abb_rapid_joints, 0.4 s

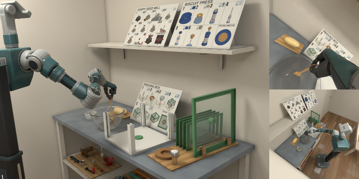R joints 18 47 -19 108 18 -80 54, 554 -329 217, 9 -3 -100, 87 -48 9, 0, tips 17 37 124, 17 53 125, 7 45 63, -10 43 56, -22 41 51. Torso joints 908. Base. Camera -1130 -1194 710, 90 37 -23, 36 -93 -5
MoveAbsJ [18.3,46.7,-18.8,108.0,17.7,-80.2,54.2], vmax, fine, tool0;
g_MoveTo 0.0;
Set_thumb [16.5,37.2,124.2];
Set_index [17.0,52.8,124.9];
Set_middle [6.5,44.9,62.7];
Set_ring [-10.0,43.1,55.8];
Set_little [-21.6,41.4,51.3];
Set_torso [907.6];
Set_base [0.0,0.0,0.0];

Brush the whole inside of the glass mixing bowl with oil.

MoveAbsJ [27.2,43.3,-19.9,94.6,29.5,-86.7,46.7], vmax, fine, tool0;
g_MoveTo 0.4;
Set_thumb [17.5,50.3,119.2];
Set_index [18.1,43.9,120.9];
Set_middle [6.5,44.4,63.1];
Set_ring [-10.3,42.6,56.0];
Set_little [-20.9,40.5,52.0];
